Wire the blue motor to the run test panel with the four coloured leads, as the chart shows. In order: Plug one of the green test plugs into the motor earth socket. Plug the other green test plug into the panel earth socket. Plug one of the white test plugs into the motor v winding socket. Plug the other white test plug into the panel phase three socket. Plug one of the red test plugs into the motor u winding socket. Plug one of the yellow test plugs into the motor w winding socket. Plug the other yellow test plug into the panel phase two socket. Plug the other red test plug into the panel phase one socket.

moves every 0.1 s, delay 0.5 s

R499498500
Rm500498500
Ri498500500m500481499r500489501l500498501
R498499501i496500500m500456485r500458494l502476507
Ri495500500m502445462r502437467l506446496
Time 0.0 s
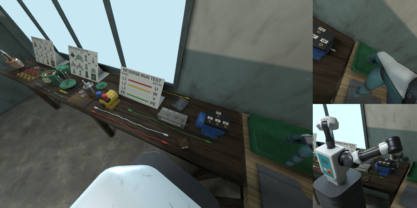C551 R633615282500600500559500581096t515488623i521606624m504606625r487607622l472604602e610519197 E536551

Rm502459456r503449447l507439468
Ri498500500m502482469r502476456l505461455
Rr501496479l501489465
Rm500499493l500501483
Rt500501500i500499500r500501495
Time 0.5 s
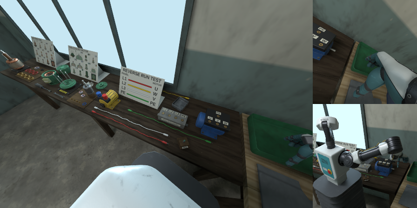C551 R632615282500600500559500581081t515488623i517606624m504562609r488563614l474577609e610519197 E536551

R499497500t500511501i500489501r500501496l501500497
R499495500t500514501i500488501
Rt500514499i499485495
Rt500511493i500486488
R498498500t500513485i500486483
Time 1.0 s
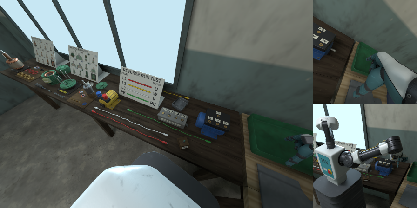C551 R632615282500600500559500581071t515488623i516605624m506544576r490539569l478539561e610519197 E536551

Rt500511485i501490488
Rt501511489i501490494
Rt501513495i501490499
Rt501509498i500498499
R498498501t501508497i501495497m500500498r500500498l500500498
